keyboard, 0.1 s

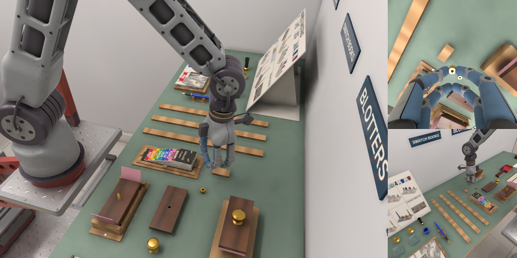R 55 564 531, -6 100 -3, 39 0 -92, 9, tips 18 -12 146, 18 13 146, -18 5 143, -18 -7 143. Base. Camera 1498, 0 65 76, 100 0 0

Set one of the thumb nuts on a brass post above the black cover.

> a3 w5 q11 x9
